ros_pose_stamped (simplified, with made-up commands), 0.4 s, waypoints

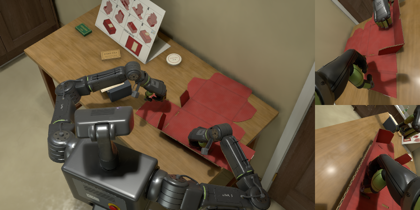R 395 -185 -3, 1 -4 -100, 19 98 -4, 4, tips 17 19 106, 19 32 83, 6 43 74, -10 40 66, -22 39 60. L 504 54 79, 5 5 -100, -35 94 3, 5, tips 16 -17 106, 19 -31 83, 6 -44 74, -10 -40 66, -21 -39 60. Base. Camera -481 -414 1497, 54 26 -80, 41 -91 -1
right_pose: {position: {x: 0.3951, y: -0.1850, z: -0.0032}, orientation: {x: 0.096, y: 0.995, z: -0.019, w: 0.006}}
right_gripper: {position: 0.0038}
right_thumb: {thumb_x: 0.0168, thumb_y: 0.0188, thumb_z: 0.1057}
right_index: {index_x: 0.0192, index_y: 0.0316, index_z: 0.0829}
right_middle: {middle_x: 0.0058, middle_y: 0.0435, middle_z: 0.0741}
right_ring: {ring_x: -0.0101, ring_y: 0.0403, ring_z: 0.0659}
right_little: {little_x: -0.0216, little_y: 0.0390, little_z: 0.0595}
left_pose: {position: {x: 0.5040, y: 0.0538, z: 0.0790}, orientation: {x: -0.175, y: 0.984, z: 0.020, w: 0.029}}
left_gripper: {position: 0.0051}
left_thumb: {thumb_x: 0.0161, thumb_y: -0.0174, thumb_z: 0.1064}
left_index: {index_x: 0.0194, index_y: -0.0313, index_z: 0.0829}
left_middle: {middle_x: 0.0059, middle_y: -0.0437, middle_z: 0.0739}
left_ring: {ring_x: -0.0096, ring_y: -0.0398, ring_z: 0.0663}
left_little: {little_x: -0.0211, little_y: -0.0391, little_z: 0.0597}
base: {forward: 0.0000, left: 0.0000, turn_left: 0.000}

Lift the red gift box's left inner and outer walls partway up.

right_pose: {position: {x: 0.3934, y: -0.1833, z: -0.0187}, orientation: {x: 0.092, y: 0.996, z: -0.012, w: -0.001}}
right_gripper: {position: 0.0058}
right_thumb: {thumb_x: 0.0161, thumb_y: 0.0169, thumb_z: 0.1063}
right_index: {index_x: 0.0192, index_y: 0.0316, index_z: 0.0828}
right_middle: {middle_x: 0.0058, middle_y: 0.0435, middle_z: 0.0742}
right_ring: {ring_x: -0.0102, ring_y: 0.0404, ring_z: 0.0651}
right_little: {little_x: -0.0214, little_y: 0.0390, little_z: 0.0596}
left_pose: {position: {x: 0.5132, y: 0.1154, z: 0.0293}, orientation: {x: -0.086, y: 0.994, z: 0.009, w: 0.059}}
left_gripper: {position: 0.0050}
left_thumb: {thumb_x: 0.0161, thumb_y: -0.0174, thumb_z: 0.1060}
left_index: {index_x: 0.0193, index_y: -0.0313, index_z: 0.0834}
left_middle: {middle_x: 0.0059, middle_y: -0.0437, middle_z: 0.0732}
left_ring: {ring_x: -0.0097, ring_y: -0.0398, ring_z: 0.0654}
left_little: {little_x: -0.0206, little_y: -0.0386, little_z: 0.0592}
base: {forward: 0.0000, left: 0.0001, turn_left: 0.000}
